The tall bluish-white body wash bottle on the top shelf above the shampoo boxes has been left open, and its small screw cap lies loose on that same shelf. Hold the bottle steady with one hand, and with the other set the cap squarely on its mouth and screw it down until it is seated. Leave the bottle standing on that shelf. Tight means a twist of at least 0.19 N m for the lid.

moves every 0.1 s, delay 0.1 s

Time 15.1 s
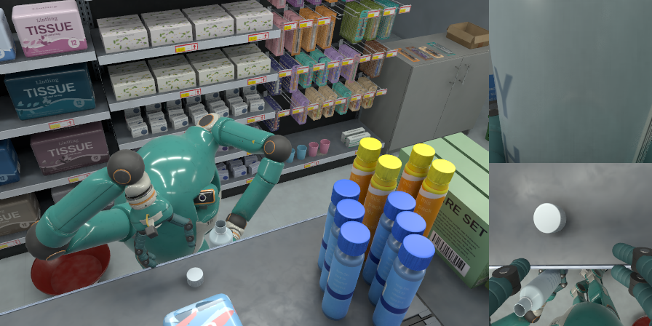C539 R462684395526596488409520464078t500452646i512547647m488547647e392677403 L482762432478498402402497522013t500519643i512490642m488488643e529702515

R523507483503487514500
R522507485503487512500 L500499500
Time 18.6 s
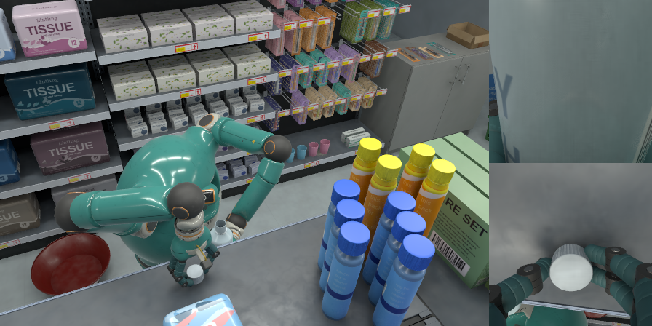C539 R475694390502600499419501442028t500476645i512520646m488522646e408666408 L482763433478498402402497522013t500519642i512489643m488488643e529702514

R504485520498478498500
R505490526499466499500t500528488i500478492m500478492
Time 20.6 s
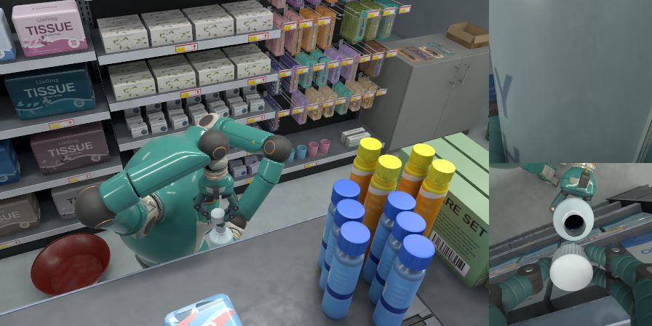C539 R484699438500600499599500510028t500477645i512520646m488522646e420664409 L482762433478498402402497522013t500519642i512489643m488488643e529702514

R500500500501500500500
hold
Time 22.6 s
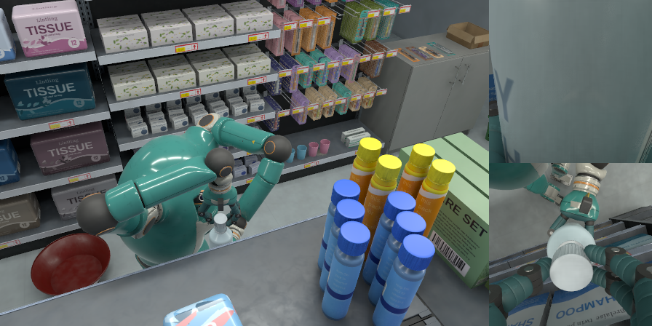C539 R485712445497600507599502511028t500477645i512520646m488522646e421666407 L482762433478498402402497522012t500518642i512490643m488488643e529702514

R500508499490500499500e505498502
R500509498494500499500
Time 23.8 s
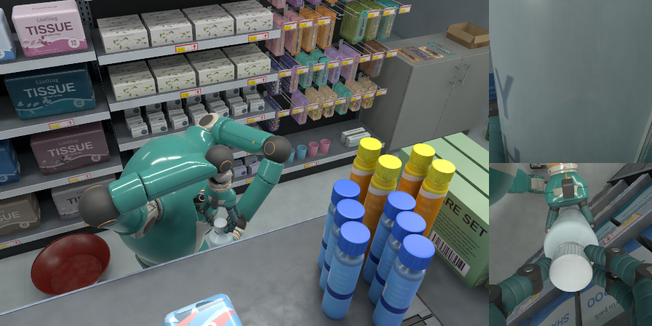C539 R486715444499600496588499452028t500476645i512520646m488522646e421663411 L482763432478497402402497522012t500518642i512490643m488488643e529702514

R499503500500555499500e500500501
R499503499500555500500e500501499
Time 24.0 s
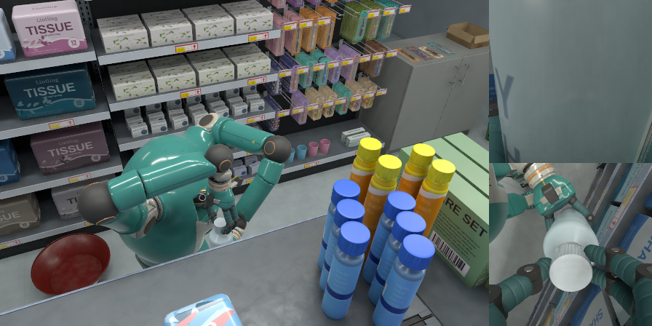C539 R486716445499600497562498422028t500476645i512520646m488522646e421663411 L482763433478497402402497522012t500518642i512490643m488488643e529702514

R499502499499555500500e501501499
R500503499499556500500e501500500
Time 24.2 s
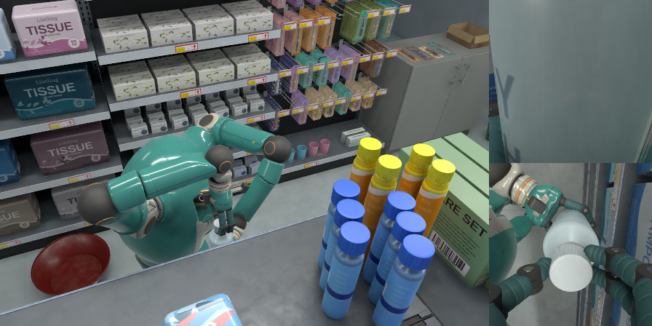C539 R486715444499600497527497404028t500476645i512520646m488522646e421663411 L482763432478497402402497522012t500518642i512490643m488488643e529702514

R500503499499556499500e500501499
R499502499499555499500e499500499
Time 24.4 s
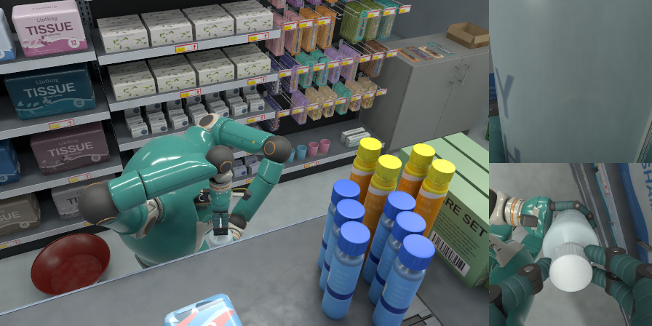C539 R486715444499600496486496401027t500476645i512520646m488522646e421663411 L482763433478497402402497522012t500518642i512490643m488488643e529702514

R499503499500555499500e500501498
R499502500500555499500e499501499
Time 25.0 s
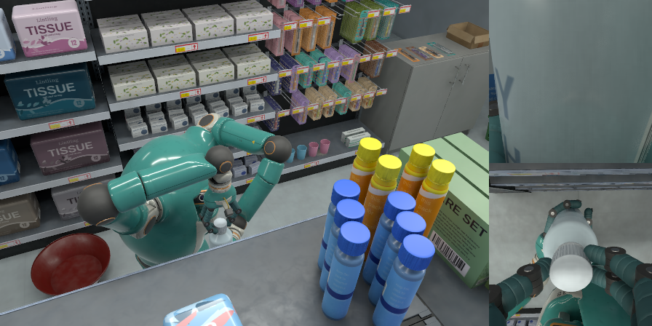C539 R486716444499600497403498477027t500476645i512520646m488522646e420663411 L482763432478497402402498522012t500518642i512490643m488488643e529702514

R498503500499556499500e500501498
R499502500499555499500e499499500
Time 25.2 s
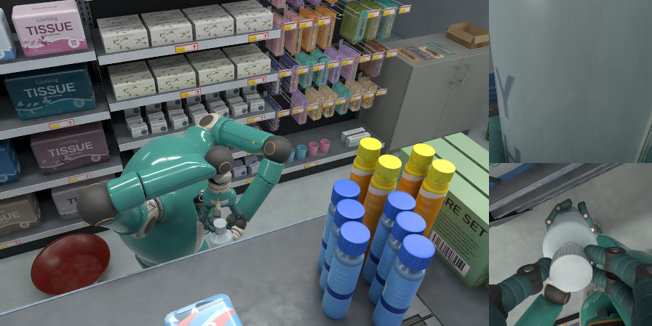C539 R485716444499600497402500518027t500476645i512520646m488522646e420663410 L482763432478497402402498522012t500518642i512490643m488488643e529702514

R499502500500554500500e500499501
R499503500500553500500e500499502
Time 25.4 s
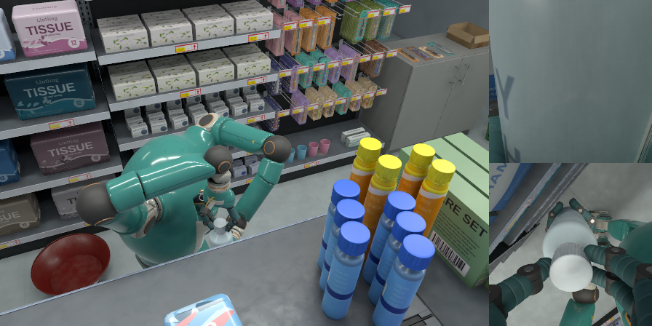C539 R485716444499600497416501554027t500476645i512520646m488522646e420663411 L482763432478497402402498522012t500518642i512490643m488488643e529702514

R499503500499548500500e500501499
R499502501499543500500e499500500
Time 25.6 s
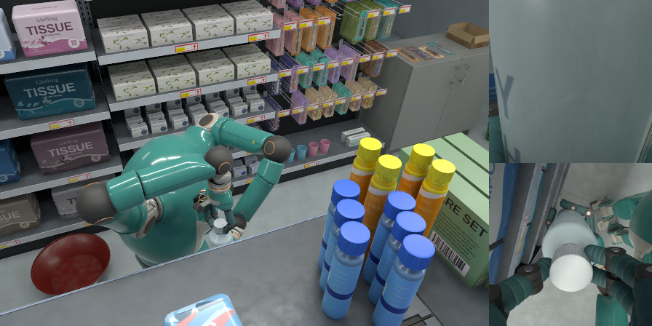C539 R485716444499600497440502580027t500476645i512520646m488522646e420663411 L482763432478497402402497522012t500518642i512490643m488488643e529702514

R499502500500539500500e501501499
R499502500500535499500e501502498
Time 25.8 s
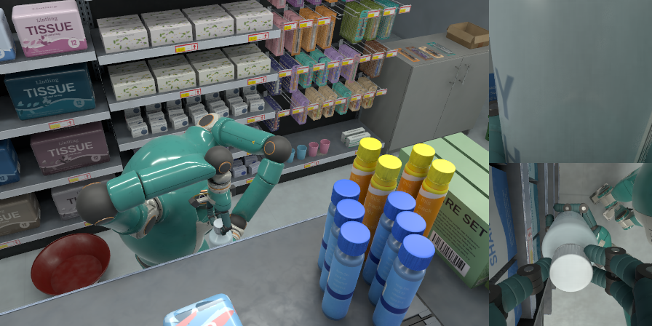C539 R485716444498600497465502594027t500476645i512520646m488522646e420663411 L482763433478497402402497522012t500518642i512490643m488488643e529702514

R500502500499532499500
R500502500499529500500e501500501
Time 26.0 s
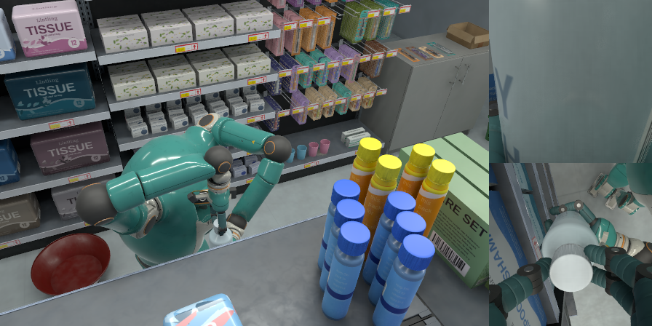C539 R485716444499600497488503599027t500476645i512520646m488522646e420663411 L482763432478497403403497522012t500518642i512490643m488488643e529702514

R499502501500523500500e502503497
R499502500500516500500
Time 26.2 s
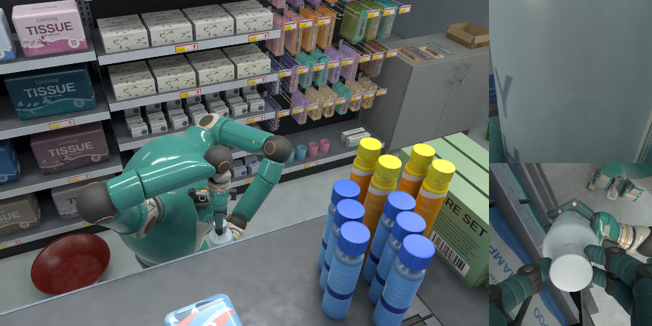C539 R485716444499600497504504600027t500477645i512520646m488522646e420663411 L482763433477497403403497523012t500518642i512490643m488488643e529702514

R499501500500509500500
R500502500
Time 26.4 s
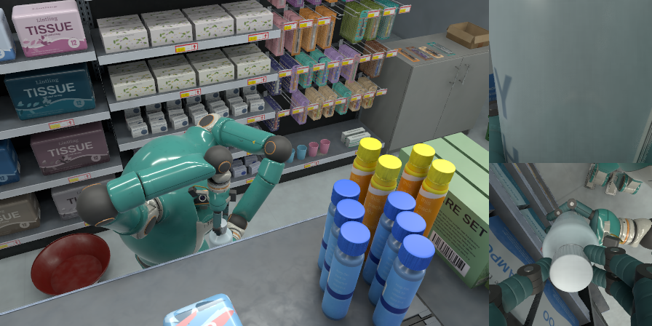C539 R485716444499600496510504599027t500477645i512520646m488522646e420663411 L482763432477497403403498523012t500518642i512490643m488488643e529702515

hold
hold
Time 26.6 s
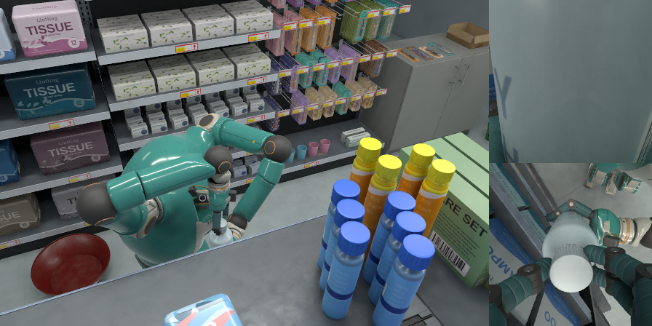C539 R485716444499600497510504599027t500477645i512520646m488522646e420663411 L482763433477497403403498523012t500518642i512490643m488488643e529702515

R500501499t500522491i500483494m500481493
Rt500508498i500494499m500493499
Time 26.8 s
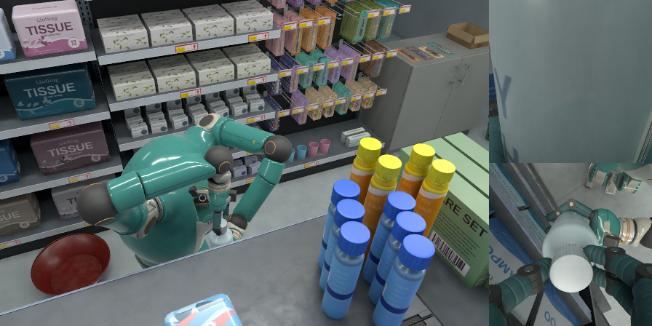C539 R485716444498600497510504599027t500476645i512520646m488522646e420663411 L482763432477497403403497523012t500518642i512490643m488488643e529702515

Rt500499500i500501500m500501500
Rt500498500i500502500m500502500
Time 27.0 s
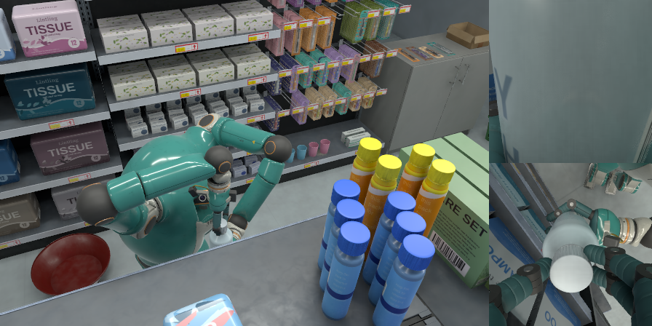C539 R485716444498600497511504599030t500475645i512520646m488523646e420663411 L482763432477497403403497523012t500518642i512490643m488488643e529702515

R500501500t500497500i500503500m500502500
R500499500t500496500i500504500m500503500
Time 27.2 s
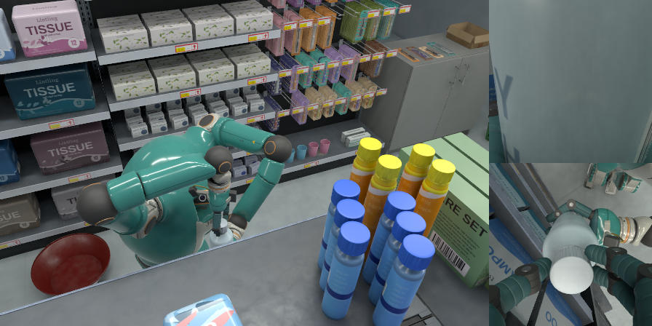C539 R485716444498600497512504599033t500474645i512522646m488525646e420663411 L482762432478497403403497522012t500518642i512490643m488488643e529702515

R500494501t500488500i500516500m500512500
R499488500t500486500i500517500m500516500
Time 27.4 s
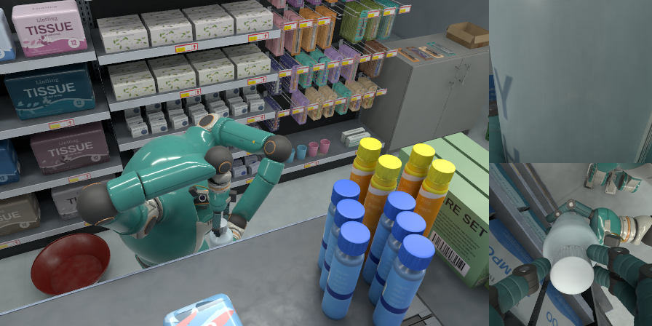C539 R485715444498600497512503599041t500469645i512527647m488528647e420663411 L482762432478498402402497522012t500518642i512490643m488488643e529702515

R494480497m500512500
R487474491
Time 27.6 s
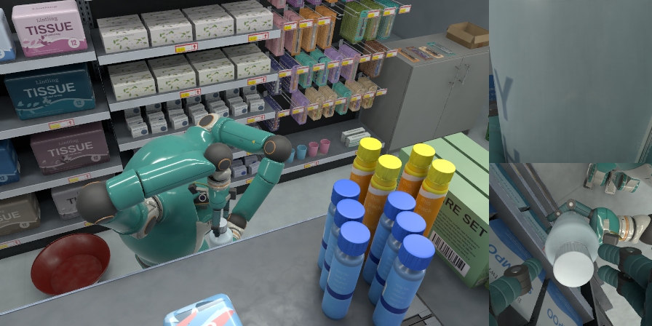C539 R484711444498600497512504599061t500461645i512538647m488538647e419663411 L482762433478498402402497522012t500518642i512490643m488488643e529702514

R474475481e481513485
R462479473e474523475 L500498500
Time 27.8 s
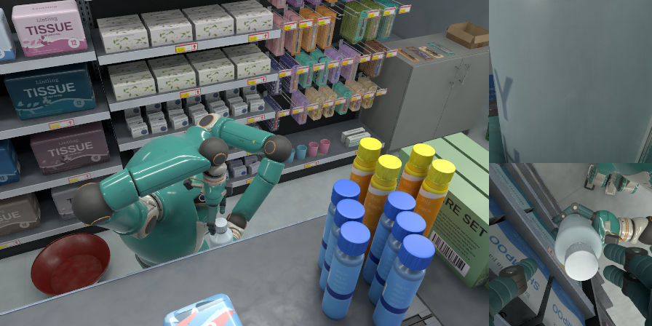C539 R479705440499600497512503599064t500459645i512540646m488540647e415665409 L482762433478498402402497522012t500518642i512490643m488488643e529702514

R455482467 L501493500m500509498
R455483467 L503488501501499500500
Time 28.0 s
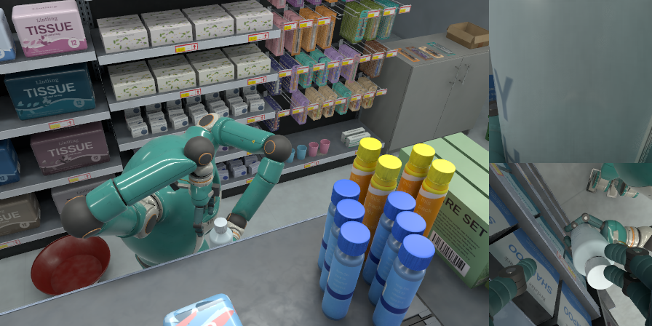C539 R470701433499600497512503599064t500459645i512540646m488540646e409671402 L483761433478498402402497522012t500518642i512490643m488488643e529701515

R467488476e475515493 L504485502502498500500
R479492485e475500508 L504484502
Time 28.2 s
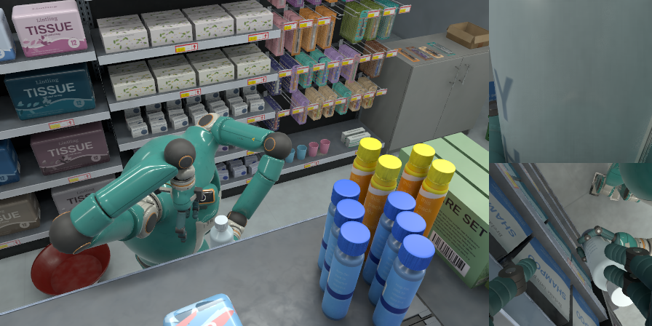C539 R462699427499600497512503599064t500459645i512540646m488540646e403676400 L483759433480498402402497520012t500518642i512490643m488488644e529698516

R484493490e476493515 L504483502501499499500
R485494490e476493517 L504484502501498500500
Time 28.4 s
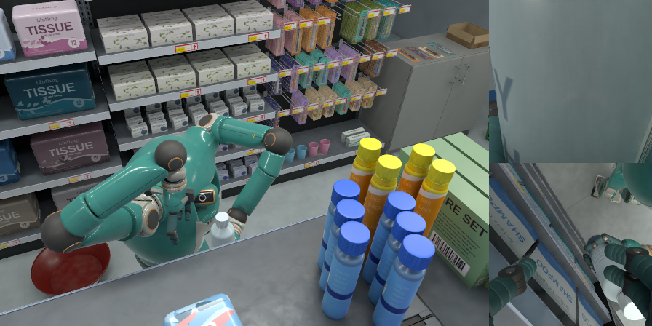C539 R458697425499600497512503599064t500459645i512540646m488540646e398675402 L484755433480499402402497520012t500518642i512490643m488488644e529695518

R485495489e477493519 L503484501501498500500
R485495489e478494519 L505479501501498500500
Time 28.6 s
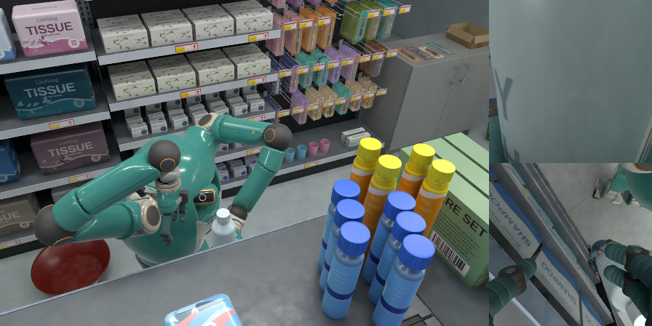C539 R455696422498600497512503599064t500459645i512540646m488540646e393673406 L485752434482499402402497518012t500518642i512490643m488488644e529692519

R485494489e479494520 L510461503501496499500
R486494490e483495519 L515445505502495499500
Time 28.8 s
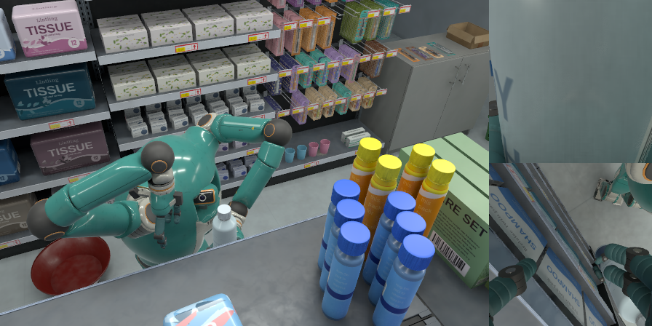C539 R452695420498600497513503599064t500459645i512540646m488540646e388672410 L487745434485499401401497515012t500518642i512490643m488488644e528685523

R492496495e491497511 L515439506502494499500
Re498498504 L515439504502494500500
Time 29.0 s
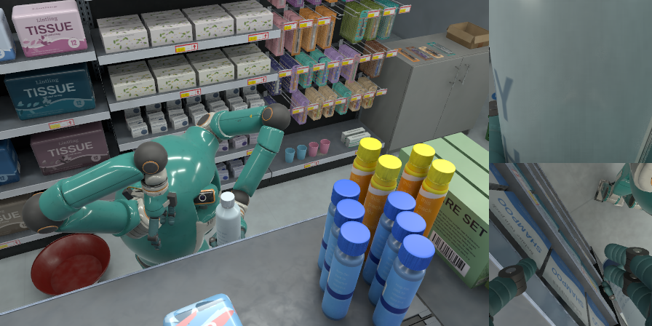C539 R450694418498600497513503599064t500459645i512540646m488540646e386672413 L491732435489500401401498511012t500518642i512490643m488488644e526674531

R500500499 L514438502502493500500
L513438501501493500500
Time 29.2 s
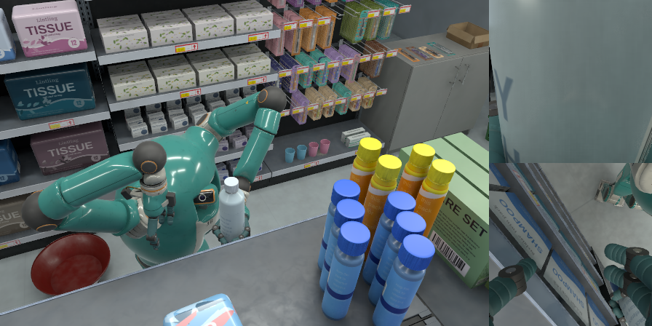C539 R450694418498600497513503599064t500459645i512540646m488540646e386672413 L494719436494501400400498506012t500518642i512490643m488488644e521663539

L511438499501493499500e478466539
L510437496501493499500e486477537
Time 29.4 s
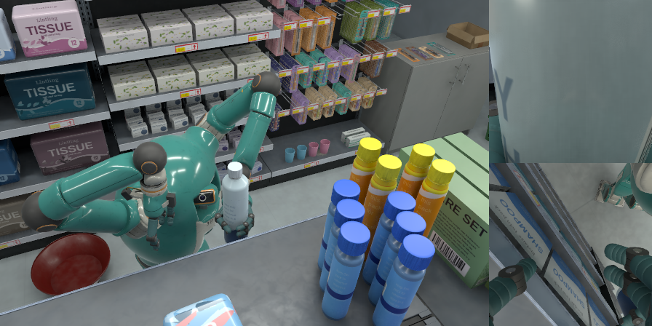C539 R450694418498600497513503599064t500459645i512540646m488540646e386672413 L497706435499501400400498501012t500518642i512490643m488488644e517656547

R500500501 L509437494501493500500e492486532
R501500500500499500500 L509441489501492500500e494491521
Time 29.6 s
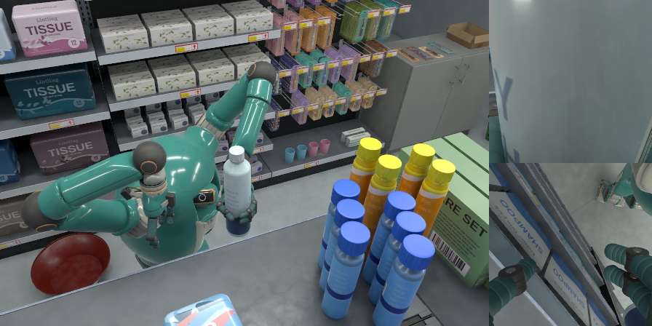C539 R450694418498600497513503599064t500459645i512540646m488540646e386671413 L499693434504501400400498496012t500518642i512490643m488488644e515653554

R500500500 L510445479501492500500e486490504
L512454469501493500500e483491489
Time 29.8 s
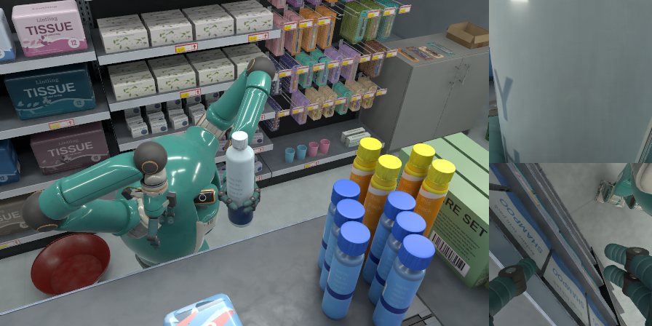C539 R450694418498600497512503599064t500459645i512540646m488540646e386672413 L501681430510502401401498490012t500518642i512490643m488488644e513652555

L515467459501494500500e483496473
L519480453501494500500e484501463
